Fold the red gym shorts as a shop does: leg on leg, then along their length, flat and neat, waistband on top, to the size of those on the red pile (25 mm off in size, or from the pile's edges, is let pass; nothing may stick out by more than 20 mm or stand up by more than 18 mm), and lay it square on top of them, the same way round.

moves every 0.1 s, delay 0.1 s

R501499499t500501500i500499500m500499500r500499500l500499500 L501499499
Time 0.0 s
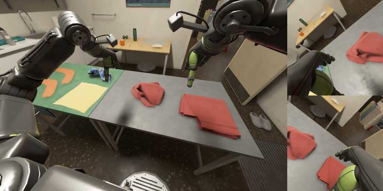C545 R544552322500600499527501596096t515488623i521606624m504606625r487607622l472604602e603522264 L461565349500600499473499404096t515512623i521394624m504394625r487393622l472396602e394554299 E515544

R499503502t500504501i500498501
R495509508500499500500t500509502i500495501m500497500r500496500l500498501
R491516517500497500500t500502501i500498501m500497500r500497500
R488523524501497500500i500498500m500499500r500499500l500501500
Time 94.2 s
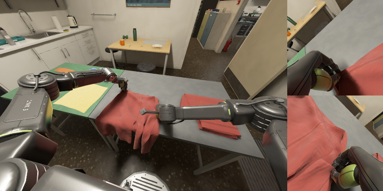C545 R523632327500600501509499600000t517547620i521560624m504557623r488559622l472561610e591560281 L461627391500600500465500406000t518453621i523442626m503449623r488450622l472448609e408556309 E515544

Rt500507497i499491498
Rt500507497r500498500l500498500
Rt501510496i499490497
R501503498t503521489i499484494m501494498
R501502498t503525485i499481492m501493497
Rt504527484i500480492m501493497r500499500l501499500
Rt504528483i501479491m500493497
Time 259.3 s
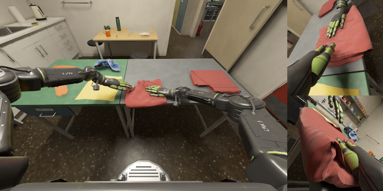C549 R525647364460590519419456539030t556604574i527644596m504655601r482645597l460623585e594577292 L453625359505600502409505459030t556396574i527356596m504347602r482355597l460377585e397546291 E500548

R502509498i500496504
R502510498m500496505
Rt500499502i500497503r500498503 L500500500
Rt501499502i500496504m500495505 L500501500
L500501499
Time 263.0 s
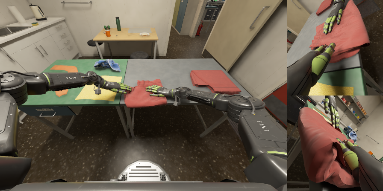C549 R525647364459589519420455539029t556604574i527643596m504653601r482644597l460623585e594577292 L453633359505600502409505459030t556396574i527356596m504347602r482355597l460377585e397550292 E500548

Rm500496505r500499502 L501506500
Ri500496505m500497505 L501504500
Rt500499502
Rm500496505
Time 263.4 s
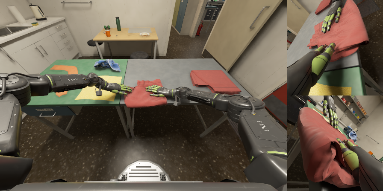C549 R525647364459589519420455539030t555604574i527643596m504654602r482645597l460623585e594577292 L454635359505600502409505459030t556396574i527356596m504347602r482355597l460377585e398552292 E500548

Rm500496504 L500500500
Rm500497503 L500500500
Rm500496505
hold
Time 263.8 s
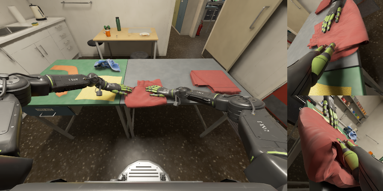C549 R525647365459589519420455539030t556604574i527643597m504654601r482645598l460623585e594577292 L454635359505600502409505459030t556396574i527356596m504346602r482355597l460377585e398552292 E500548

Rm501495505
hold
L501500500
Ri499496505
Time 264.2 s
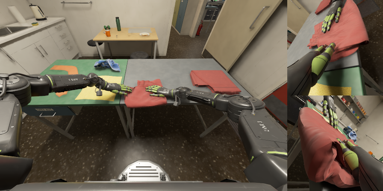C549 R525647365459589519420455539029t556604574i527643597m504654602r482645598l460623585e594577292 L454635359505600502409505459030t556396574i527356596m504346602r482355597l460377585e398552292 E500548

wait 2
Rr500499501
hold
L499500500
L498500500
L496500501
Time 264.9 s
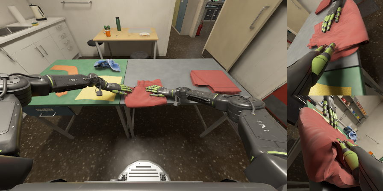C549 R525647364459589519420455539030t555604574i527643597m504654602r482645597l460623585e594577292 L454636359505600502409505459030t556396574i527356596m504346602r482355597l460377585e398552293 E500548

Rt500498502 L495501501m500501500
Rm501495505 L495500501
L495499502
Ri500496504m500495505 L495499502m500499500
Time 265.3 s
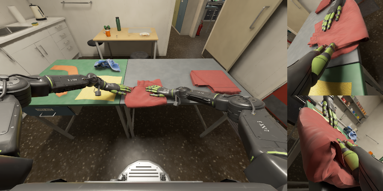C549 R525647365459589519420455539030t555604574i527643597m505653602r482645598l460623585e594577292 L451636360505600502409505459030t556396574i527356596m504347602r482355597l460377585e398553292 E500548

Rt501499502 L495499501
L496499501m500500501
Rr500500501 L496499502
Rt501499501 L495500502
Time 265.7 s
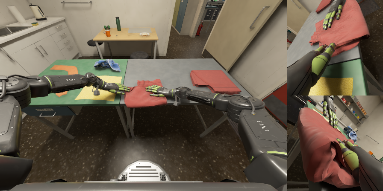C549 R525647365459589519420455539030t555604575i527643597m504653602r482645597l460623585e594577292 L449636361505600502409505459030t556396574i527356596m505346601r482355597l460377585e397554292 E500548

Rr500499501 L494501501
Rr500500499 L495500501
Rr500500499 L495500501
Rr500499501 L495500502
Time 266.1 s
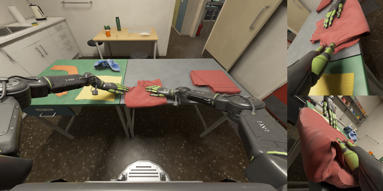C549 R525647364459589519420455539030t555604574i527643597m504653601r482645597l460623585e594577292 L447636362505600502409505459030t556396574i527356596m505346602r482355597l460377585e397555291 E500548

Rm500495506 L495499502
L495499501
L495500501
L495500502
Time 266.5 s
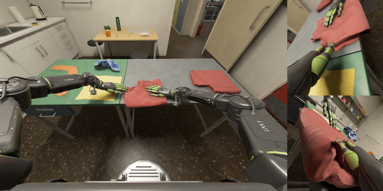C549 R525647365459589519420455539030t555604574i527643597m504654602r482645597l460623585e594577292 L444636362505600502409505459030t556396574i527356596m505346602r482355597l460377585e396555291 E500548

L495500502i500501501
Rr500499502 L495499501
Rt500499501 L495499501
L496500501
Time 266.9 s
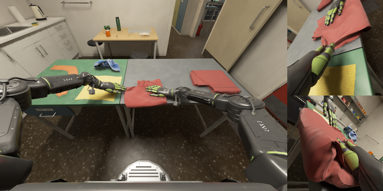C549 R525647365459589519420455539030t555604574i527643597m504654602r482645597l460623585e594577292 L442636363505600502409505459030t556396574i527357597m505346602r482355597l460377585e396556291 E500548

L498500501
hold
Rr500499500
Ri499496505r500499500
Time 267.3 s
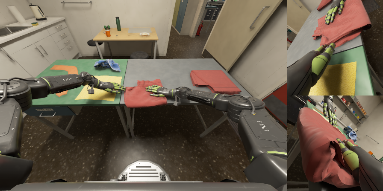C549 R525647365459589519420455539030t555604574i527643597m505654602r482645598l460623585e594577292 L441636364505600502409505459030t556396574i527357597m505346602r482355597l460377585e396556291 E500548

Rt499499502r500499499
Rt498500502r500498500
Rt497500502i499496504
Rt497500501r500499498
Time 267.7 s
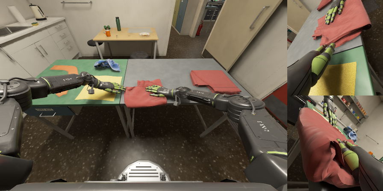C549 R525647365459589519420455539029t554604575i527643597m504653602r482644598l460623585e594577292 L441636364505600502409505459030t556396574i527357597m505346602r482355597l460377585e396556291 E500548

Rr500500498
hold
Rt498500501i500496504r500501500
R502509498 L500497500
R502507498r500501501 L500493499
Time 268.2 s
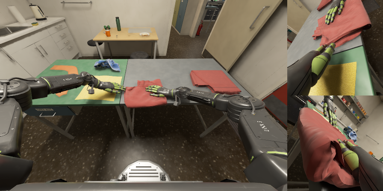C549 R525647364459589519420455539029t552605574i526643597m504653602r482645596l460623585e594577292 L441636364505600502409505459030t556396574i527357597m505346602r482355597l460377585e396556291 E500548

R502503498r500500502 L500488499
R501496498 L500483499
R501489498i500497504 L502482500500500499500
R502485498 L505489499501500496500
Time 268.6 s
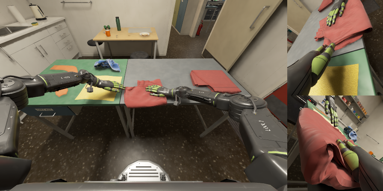C549 R525645364460590518419456539028t551605575i526642598m504652603r482646597l460623585e594575291 L441632363505600502409505459030t556396574i527357597m505346602r482355597l460377585e395553290 E500548

R502484498t501501500i501499501m500498502 L510495499503500494500
R502487498t503500499i500502497m500502498 L515500499503500494500
R503490498t505499499i500503496m500504495 L519501500503500494500
R504493498 L521503500502500495500
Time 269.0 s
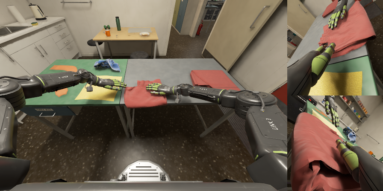C549 R525640363462591518418458539025t552605575i527640600m504649607r482645598l460623585e597570291 L445629363512599505410513459030t556396574i527357597m505346602r482355597l460377585e394554288 E500548

R504494498 L521502501502500495500
R504494498t501500500m500501499 L521503500502500495500
R504493498 L520502500503500496500
R504493497 L520502500503501496500
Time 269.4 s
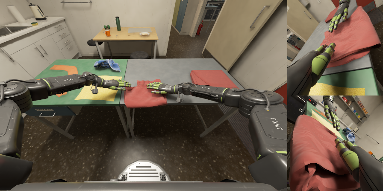C549 R527637363462591518418458539029t556604574i527643597m504653602r482645598l460623585e599568290 L455631364520598508411521460030t556396574i527357597m505346602r482355597l460377585e395558290 E500548

R504494497 L521502500502501496500
R504495498 L520503500502500496500
R505494498 L520503501502500495500
R506493497 L520504500502500494500
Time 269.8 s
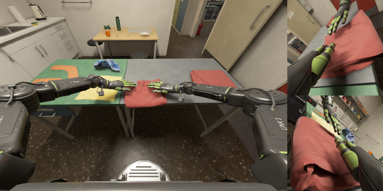C549 R529635362462591518418458539029t556604575i527643597m504653602r482645598l460623585e600566289 L464632365526596511412528461030t556396574i527357597m505346602r482355597l460377585e398562291 E500548

R507492497 L519504500503500494500
R508491496 L517505500504500493500
R511489494 L513507500503500494500
R514488492 L509508499
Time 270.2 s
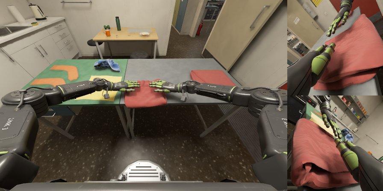C549 R532632361462591518418458539029t556604575i527643597m504653602r482645598l460623585e603564288 L473634365535593515415538463030t556396574i527357597m505346602r482355597l460377585e400569291 E500548

R517489491 L506507499
R517490490 L504507499
R515492491 L503506499
R510495494 L501504499
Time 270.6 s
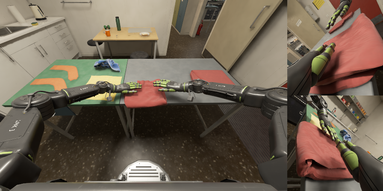C549 R539628358462591518418458539029t556604575i527643597m504653602r482645598l460623585e609560283 L476638365537592516416540463030t556396574i527357597m505346602r482355597l460377585e402573292 E500548

R506497496
hold
L500499499
hold
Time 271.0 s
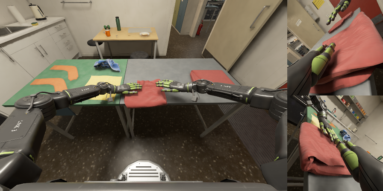C549 R542626356462591518418458539029t556604575i527643597m504653602r482645598l460623585e611559281 L476640365537591516416540463030t556396574i527357597m505346602r482355597l460377585e403574292 E500548

hold
hold
hold
L499498498
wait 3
L499500499
L499503499
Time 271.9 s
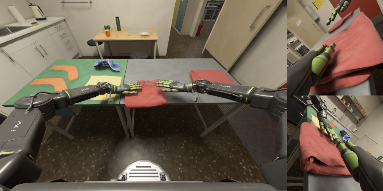C549 R542626356462591518418458539029t556604575i527643597m504653602r482645598l460623585e611559281 L476640365537592516416540463030t556396574i527357597m505346602r482355597l460377585e402574292 E500548

L499505499
L500506499
L499506499
L499506499
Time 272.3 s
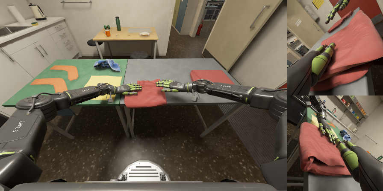C549 R542627356462591518418458539029t556604575i527643597m504653602r482645598l460623585e611559281 L476642365537592516416540463030t556396574i527357597m505346602r482355597l460377585e403576292 E500548

L500505499
L500506499
L499507498
L499507498
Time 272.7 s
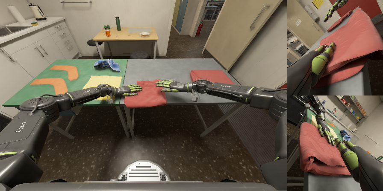C549 R542626356462591518418458539029t556604575i527643597m504653602r482645598l460623585e611559281 L476645365537591516416541463030t556396574i527357597m505346602r482355597l460377585e404578292 E500548

L499508499m500502501
L499509498
L499510498m500503503r500501502
L498511498t500500501m500504504r500502503
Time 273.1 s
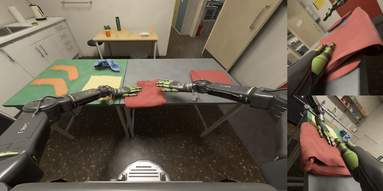C549 R542626356462591518418458539029t556604575i527643597m504653602r482645598l460623585e611560281 L476646365539591516417542463031t556396574i527355595m505345599r482354596l460377585e405580291 E500548

L498511498i500503504m499504505
L498512498t500501502m499505506
L498513498i500504505m499506507r501504504
L498514498t500502503i500505506m499506508r501505505
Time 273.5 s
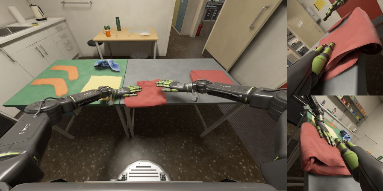C549 R542626356462591518418458539029t556604575i527643597m504653602r482645598l460623585e611560282 L476647366540590517418543464031t556395573i527354594m504344598r482353595l460377585e405581292 E500548

Lm499507508
L497515497t500502504i499506506m499507509r500505506
L497516497i499506507m499508508r500505506
Lm499508509
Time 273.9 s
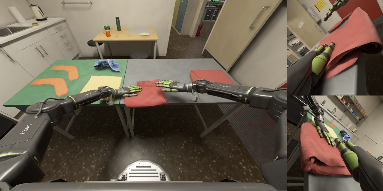C549 R542627357462591518418458539029t556604575i527643597m504653602r482645598l460623585e611560282 L476647366541589517418545464031t556395573i527355595m505344599r483354595l460377585e406582292 E500548

Lt499502504i500506507r500506506
L497517497t500503504m500508509r501506507
Li500507507m500509509
Lt500503504i500507507
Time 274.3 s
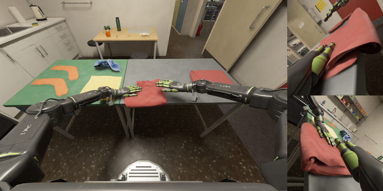C549 R542626357462591518418458539029t556604575i527643597m504653602r482645598l460623585e611560282 L476647366542589517418545464030t555396573i527355596m504345600r482354596l460377585e406583292 E500548

Lm499509509r500506507
Lt500502504i499507507
Lm499509509r500506506
L497515497
R499499499 L497510497i500506507m499509510r500506506
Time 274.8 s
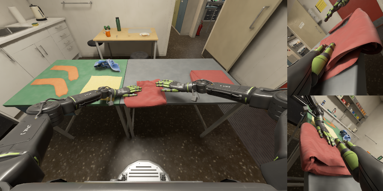C549 R542626357462591518418458539029t556604575i527643597m504653602r482645598l460623585e610560282 L476647366542589517419546464030t555396574i527356596m504346601r482355597l460377585e406583292 E500548

R499498497 L497502497i500506507
R498497493 L498492497t500502503
R497496489 L499484497499499504500r501504504
R496496485501502501500 L499479496500498502500t501500500i500503503m500505505r501502502
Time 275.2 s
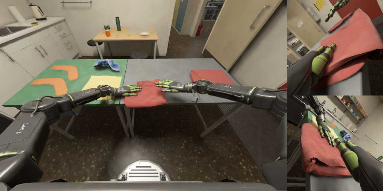C549 R541626354462591518418458539029t556604575i527643597m504653602r482645598l460623585e612559280 L476643365539590517417543463027t555398578i526360601m504351607r482359602l460377585e404579291 E500548

R496496483503505503500 L499477492501496500500t500498497i500499499m500502501r500497497
R496497484504508505500 L498479485502493498500i500495495m500496496r500495495
R496498485504509506500 L497483479503492497500i500495494m501493493
R496499486503508506500 L497486476503493497500t500499499m501493493
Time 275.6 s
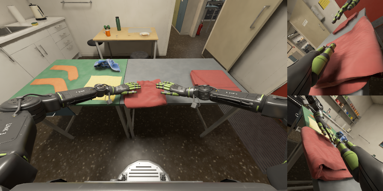C549 R539625348459588526425452544029t556604575i527643597m504653602r482645598l460623585e617561274 L475635361539589522421545458026t555396575i527359600m504352608r483356599l460377585e396573288 E500548

R496499487503507505500 L497488475502493498500
R496499487503507505500 L497490474502494498500i500499499
R496499486503507505500 L497491474502494497500
R496499486503507505500 L498493474502493497500
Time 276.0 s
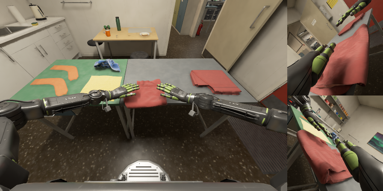C549 R538624342456583534434444550029t556604575i527643597m504653602r482645598l460623585e621569265 L474630350539587529428549452030t556396575i527357597m505347602r483355598l460377585e386570280 E500548

R496499486504507505500 L499494476503493496500t501500500
R497500487505506505500 L500498479505494495500t500500499
R498501489506506506500 L499500483507495495500t501500500
R498501489507506506500 L499500485508495494500
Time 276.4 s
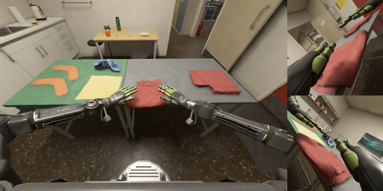C549 R536624338454577544444436552029t556604575i527643597m504653602r482645598l460623585e623581254 L474628341542582539436557448030t557397574i527356596m505347602r483355598l460377585e380576270 E500548

R499502489507506506500 L501500485508495493500t499500500
R499502489508506507500 L501501484508494493500
R499502489508506507500 L501501485509494492500e511544459
R500503489508506507500 L502501486510494492500t499499500e520549452
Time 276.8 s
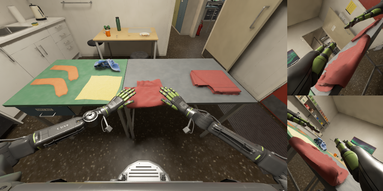C549 R535625333451566556455425549029t556604575i527643597m504653602r482645598l460623585e618599240 L474628335546572552447569450031t558397574i527356596m505347602r483355598l460377585e380592255 E500548

R499503489508506507500 L503502485510494492500t499499500
R499504489508507507500 L503503486509494492500t499499500
R499504489508507507500 L500506486509493493500t501500500e573555432
R498505488509506507500 L499507486509492493500e585542438
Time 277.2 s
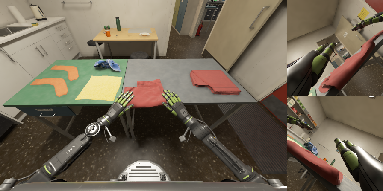C549 R535626329451553569468415543029t556604575i527643597m504653602r482645598l460623585e605614224 L476629329549558565461582457030t556396574i527356596m505347602r483355598l460377585e396617230 E500548

R498504490508506506500 L499507488508493493500t499500500e579526453
R499503493505505504500 L500505492506495495500e554512473
R499502496503502503500 L501503496504497496500e529504487
hold
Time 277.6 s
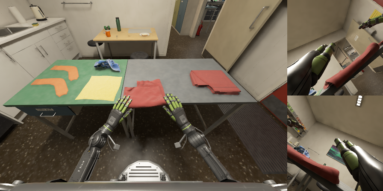C549 R534627326453542577478409535029t556604575i527643597m504653602r482645598l460623585e591623213 L475631325547546575472589464030t555396574i527356596m505347602r483355598l460377585e426629210 E500548

R499500501500500500500
L500499501500500500500
hold
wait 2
R499500502 L500500502
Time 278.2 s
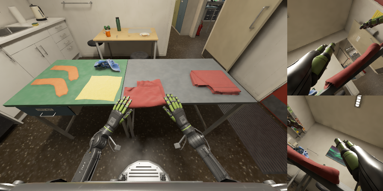C549 R534627326452541578478409535029t556604575i527643597m504653602r482645598l460623585e589623212 L476631325547544576473590464030t555396574i527356596m505347602r483355598l460377585e429629208 E500548

hold
hold
hold
Lt502501501i500501502
Lt516514509i499507509m500505505r500501501
